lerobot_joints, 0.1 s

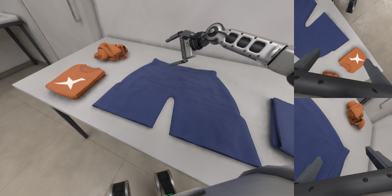R joints 79 55 -79 77 -70 40 -99, 635 -250 924, 61 56 -56, 65 5 75, 110. L joints 151 10 -128 62 -30 104 -141, 426 97 1201, 0 0 -100, 0 100 0, 110. Torso joints 317. Base. Head -12 48. Camera 117 -16 1188, 65 -14 -74, -21 -98 0
{"right_j1.pos": 79.2, "right_j2.pos": 55.0, "right_j3.pos": -78.7, "right_j4.pos": 77.4, "right_j5.pos": -69.5, "right_j6.pos": 40.5, "right_j7.pos": -99.3, "right_grip.pos": 100, "left_j1.pos": 151.1, "left_j2.pos": 10.3, "left_j3.pos": -128.0, "left_j4.pos": 62.4, "left_j5.pos": -29.6, "left_j6.pos": 104.1, "left_j7.pos": -141.4, "left_grip.pos": 100, "t1.pos": 316.5, "forward.pos": 0.0, "left.pos": 0.0, "turn_left.pos": 0.0, "pan.pos": -11.9, "tilt.pos": 48.1}

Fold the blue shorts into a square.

{"right_j1.pos": 87.3, "right_j2.pos": 47.6, "right_j3.pos": -88.5, "right_j4.pos": 74.0, "right_j5.pos": -76.4, "right_j6.pos": 41.8, "right_j7.pos": -103.6, "right_grip.pos": 100, "left_j1.pos": 151.0, "left_j2.pos": 10.3, "left_j3.pos": -127.9, "left_j4.pos": 62.2, "left_j5.pos": -29.6, "left_j6.pos": 104.2, "left_j7.pos": -141.5, "left_grip.pos": 100, "t1.pos": 315.7, "forward.pos": 0.0, "left.pos": 0.0, "turn_left.pos": 0.0, "pan.pos": -11.9, "tilt.pos": 48.1}
